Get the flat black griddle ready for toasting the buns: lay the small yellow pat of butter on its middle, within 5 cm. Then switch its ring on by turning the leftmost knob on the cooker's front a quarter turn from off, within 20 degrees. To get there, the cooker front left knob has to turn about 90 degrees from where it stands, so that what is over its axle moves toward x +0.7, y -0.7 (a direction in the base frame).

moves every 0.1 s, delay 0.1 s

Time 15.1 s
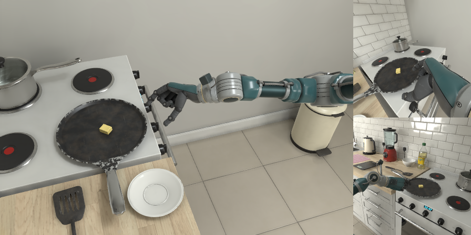C545 R492673428426554460444484581050t515502625i515591625m506543575r490540566l479539560e621666438

R524528497488507514500
R521531497488508514500
R516534497488508514500
R513535497488508514500
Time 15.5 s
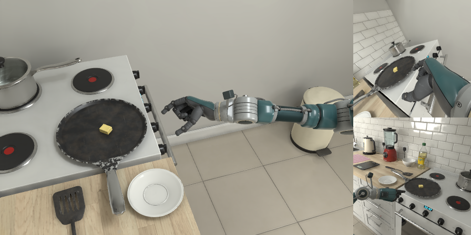C545 R499682428415535460454488588050t515502625i515591625m506543575r490540566l479539560e633678417

R509536496488508515500
R506537496488508514500
R502537495489507513500
R499534496491505511500
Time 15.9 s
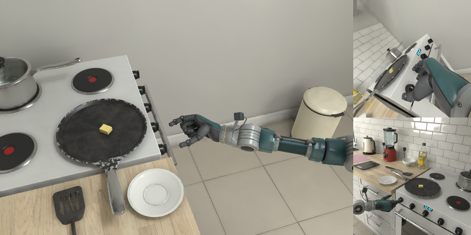C545 R503698427406508467466497594050t515502625i515591625m506543575r490540566l479539560e631686392

R498527496494503507500
R498517498
R499508498
R500502499500501500500
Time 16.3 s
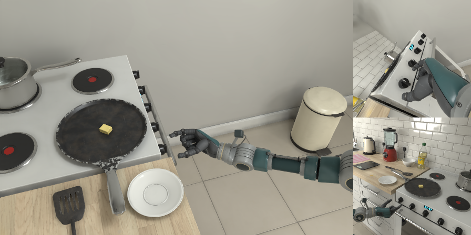C545 R502706427405500469469500595050t515502625i515591625m506543575r490540566l479539560e626687387

hold
hold
hold
hold
hold
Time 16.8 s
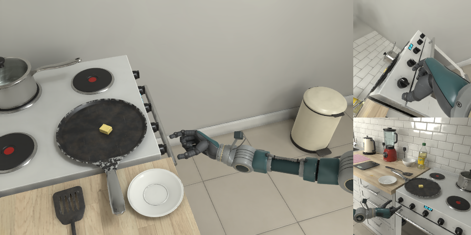C545 R502706427405500470470500595050t515502625i515591625m506543575r490540566l479539560e626687386

R499499499
hold
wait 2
R496499497t500501500i500497500
R491498495t500507500i500492500
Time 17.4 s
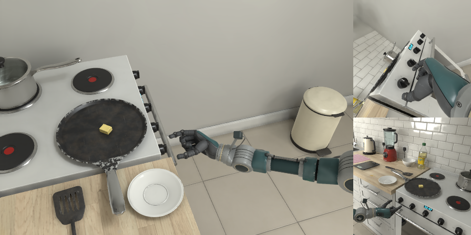C545 R501706427405500470470500595050t515502625i515591625m506543575r490540566l479539560e625687386

R484497492t500510500i500490500
R480498491t500510500i500495500
R481498492t500502500i500496500
R485499494t500502500
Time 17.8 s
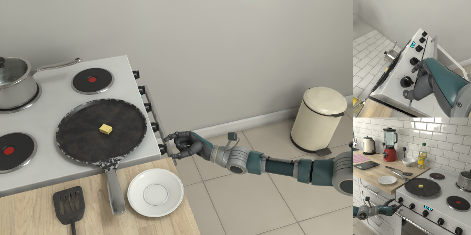C545 R495706424405500470470500595036t515512625i515582625m506543575r490540566l479539560e618687384

R490499496i500497500
R494499497t500508499i500491499m500500498r500500498l500500498
Rt500501500i499500500m500500499r500500501l500501500
Ri500502500m500500501r500500501l500500501
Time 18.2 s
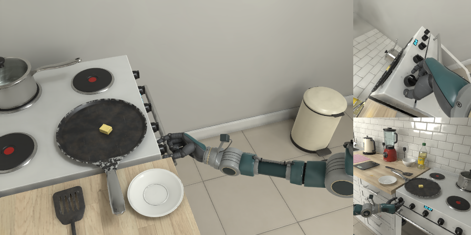C545 R491706423405500470470500595029t515516624i515576625m506543573r490540565l479539558e616687383

R500499499m500500501r500500501l500500501
Rt500499500
Rt500503500i500497500
Rt500509500i500491500
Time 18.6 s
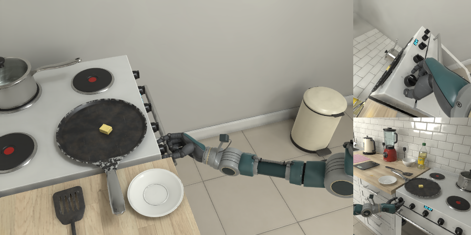C545 R491706423405500470470500595031t515515625i515578625m506543574r490540566l478539560e615687383

Rt500512500i500488500
Rt500505500i500495500
Rt500506499i500495499m500500499r500500499
Rt501510497i501489497m500500497r500500497l501500497
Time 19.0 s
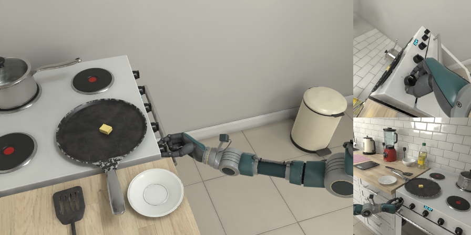C545 R491706423405500470470500595018t515524624i515571625m506543574r490540566l478539559e615687384

R500500498499499500500t501509498i501490498
R501500498492499498500t500509498i501489498m500500497r500500497
R501500499483500495500t500509498i501488498m500500497r500500497l501501497
R501500499471500491500m500500497r500500497
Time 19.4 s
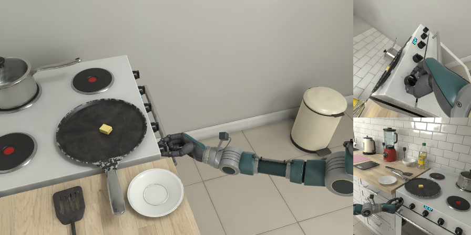C545 R490705423405500470470517594017t515525624i515570625m506543570r490540562l479540555e617687385

R501500499462500488500t501512497i502486497m500500497r500500497e513498529
R501500498457500486500t501513497i502485496m500500497r500500497l500500498
R501500498455500486500t501514496i502482495m500500497l500500498
R501500497453499486500t501516496i502481495m500500497r500501498l500500498
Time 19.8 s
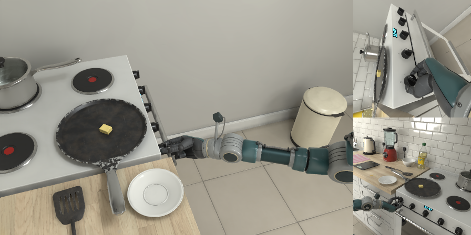C545 R490706424404499471480573565016t516526624i515570625m506544566r491540559l479540553e620685397

R502499497454498486500t501517495i502480494m500500497r499501498l500501498
R502499496457498486500m500501498
R502498496461498488500r499501499
R502497496470499491500
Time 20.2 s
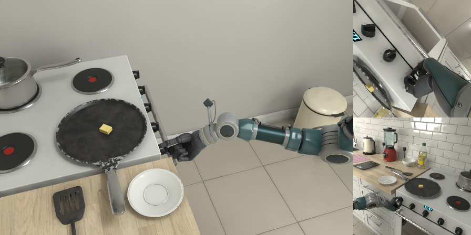C545 R490706424404500471494598518016t518526624i515571625m506544563r490541557l479541551e617682409

R501497496479499494500t497516496m500501499r500502499l500501499e492495512
R502497496489499497500
Rt495515496
hold
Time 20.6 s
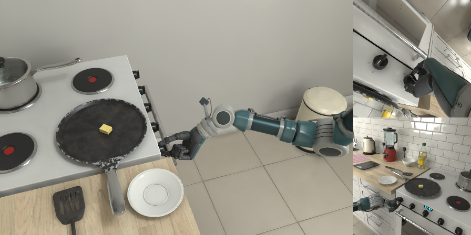C545 R490706424404500471501600498016t519527624i515571625m506545563r490543556l478542551e615681412

hold
Rt497507498i501489498
R503498496t501500500i500499500
Rt500499500i500501500
R503499498t500498500i500501500
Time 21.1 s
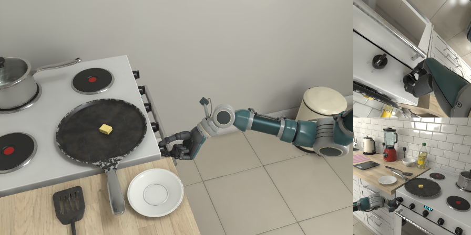C545 R491706422405500470500600498019t520526624i515574626m506545563r490543556l478542550e615681412

R502499501t499498500i500501500
R503500503t499497500i500501500
R507500503t498490500i500507499m500499504r500500503l500499503
R513499504t497487500i500511499m500498507r500499504
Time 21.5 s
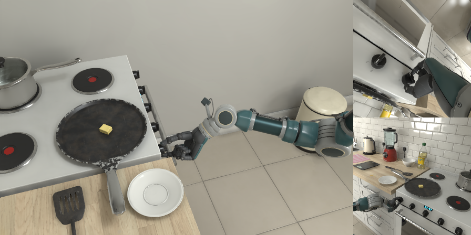C545 R493706423405500470500600498023t519522624i515576626m506545563r490543557l478542551e617681412

R523497506i500507500m500499508r500498507l501498506
R531496509t498494500i501502500m500500507l500499503
R536494511m500500505r500500503l501498503
R535492510t499499500i500498500r500500502l501499503
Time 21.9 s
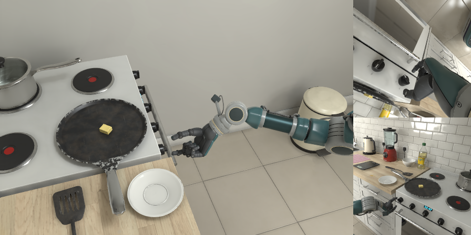C545 R504704427405500470500600499037t516511624i515583625m506544573r490541563l478540556e627680414

R527493507r500500502
R517495504l500500502
R507497501r500500502
Rl500500501
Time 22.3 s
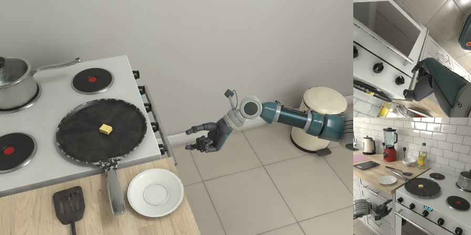C545 R512702430405500470500600499037t515511624i515582625m506543574r490541565l479539559e635679416

hold
hold
R495502497t499502500i500498500
R487504495t500505500i501495500r500500499
R478506492t500502500i500499500r500499500
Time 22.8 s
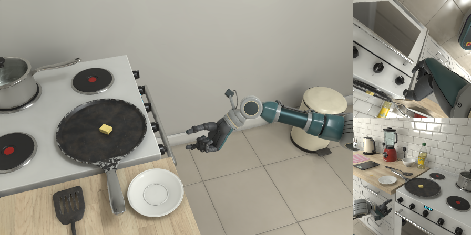C545 R510703429405500470500600499034t515513624i515580625m506543574r490541566l479539560e633679415

R471507491499500500500
R469507489
R470505490
R475503490
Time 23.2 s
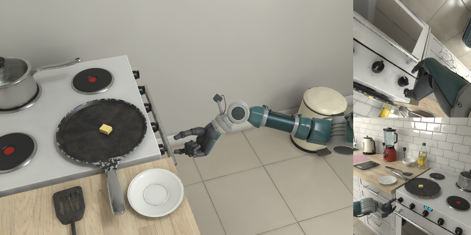C545 R499706426405499470500600498033t515514624i515580625m506543574r490540566l479539560e621681413

R479501492
R486500494
R491499496
hold
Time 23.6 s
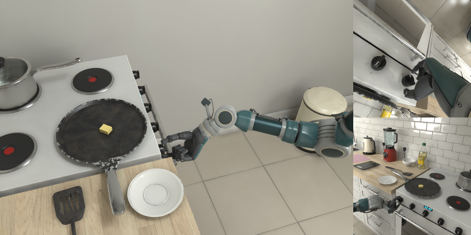C545 R491706424405499470500600498033t515513624i515580625m506543574r490540566l479539560e614681412

hold
hold
Rt500505500i500494500
Rt500511500i500489500
Rt500511500i500488500
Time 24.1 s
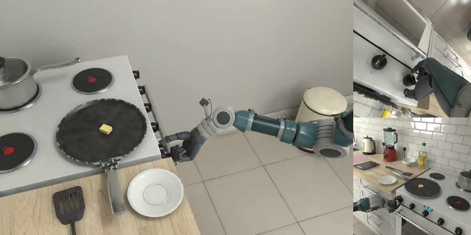C545 R491706423405499470500600498030t515516624i515577625m506543574r490540566l479539560e614681412

Rt500510500i500495500
Rt500502500i500501500
Ri501495499
Rt501508498i502486497m500500498r500500498l500501498
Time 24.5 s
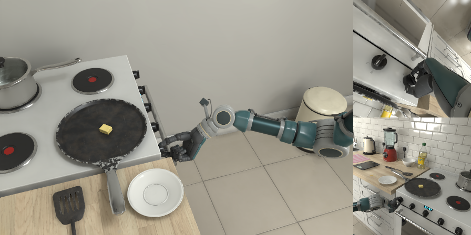C545 R491707423405500470500600498018t515524624i515571625m506543573r490540566l479539559e614681412

Rt501516496i502479495m500500497r500500497l501500497
R500499499505500501500t501518495i502479494m500500497r500500497l501500497
R500499499513500504500t502519495i503479494m500500497r500500497l501501497
R500499499521500507500m500500497r500500497l501500497
R500500499528501509500m500500497r500500497l500500498
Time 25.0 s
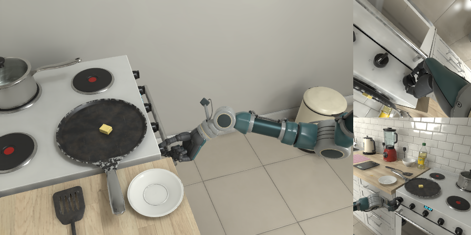C545 R491707423405500470495599514017t516524624i515569625m507543569r490540562l479540555e616682410

R500499499528501509500m500500497r500500497l500500498
R500499499523501507500
R500499499515500504500m500500497r500501497l500501498
R500499499507500502500
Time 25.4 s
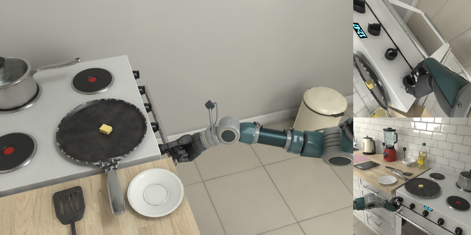C545 R491707423405500470486588544017t515524624i515569625m507543566r490540559l479540553e619684405

hold
Rm500501498r500501499l500501499
hold
R501499499t501510498i501490498m500500499
Rt501500500i500499500m500499501r500499500l500499501e502499504
R502499500t500499500i500501500
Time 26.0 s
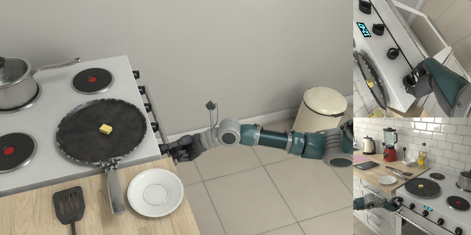C545 R491706423405500470485588546018t515524624i515570626m507544563r491541557l478541552e619684405

Rt500498500i500501500
R503500500t500498500i500501500
R504500500t500497500i500502500
R507500500t500492500i500508500m500500504r500500502l500500502
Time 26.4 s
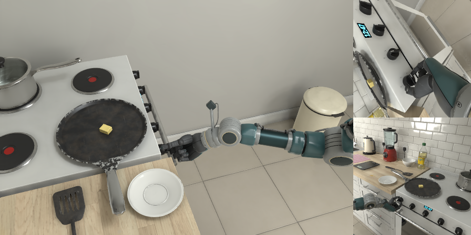C545 R492706424405500470485588546021t515521624i515572626m507543564r491540557l478540552e620683406

R510500501t500490500i500510500m500500506r500501505l501499504
R517499504m500500506r500500505l500499503
R527497508m500500506r500499504
R535495510r500499503l500500502
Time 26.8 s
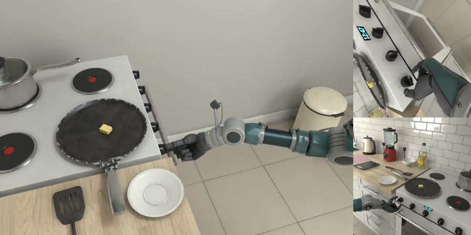C545 R498706426405500470486588546035t515512624i515582626m507543571r491540562l478539556e627683408

R537492510
R531492508e531490512
R521494505r499501501l500500502e522492510
R511496503r499501501e512495506
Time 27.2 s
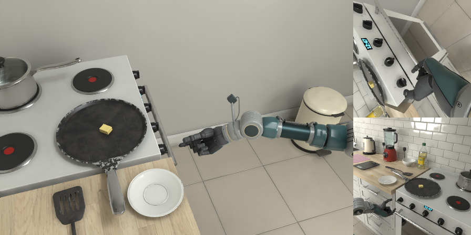C545 R510703429405500470486588546036t515511624i515582626m507543574r491539564l478539558e639679412

Rm500500501r500501501e506498503
R501499499r500500501l501500501
hold
hold
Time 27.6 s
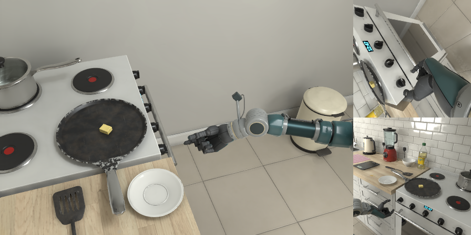C545 R512703430405500470485588546036t515511624i515582626m507543574r490540566l479539559e641679413

hold
hold
hold
hold
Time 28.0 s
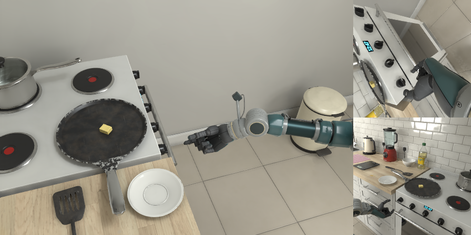C545 R512703430405500470485588546036t515511624i515582626m507543574r490540566l479539560e641679413

hold
hold
hold
hold
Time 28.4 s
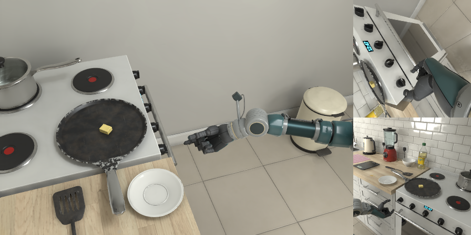C545 R512703430405500470485588546036t515511624i515582626m507543574r490540566l479539560e641679413

done
